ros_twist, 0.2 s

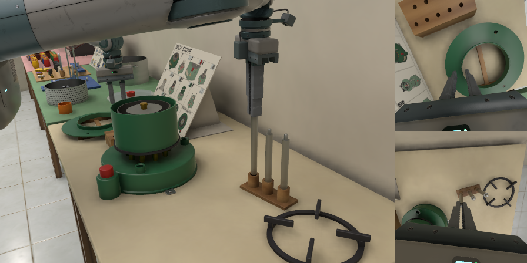R 655 -145 1007, 0 0 -100, 0 -100 0, 8. L 378 468 858, 0 0 -100, -100 0 0, 26. Base. Camera 321 -879 1274, 24 90 -37, 96 -28 -5

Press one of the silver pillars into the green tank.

right_twist: {linear: {x: -0.011, y: 0.009, z: 0.239}, angular: {x: 0.00, y: 0.00, z: 0.00}}
right_gripper: {position: 0.000}
left_twist: {linear: {x: 0.000, y: 0.000, z: 0.000}, angular: {x: 0.00, y: 0.00, z: 0.00}}
left_gripper: {position: 0.026}
cmd_vel: {linear: {x: 0.000, y: 0.000}, angular: {z: 0.00}}
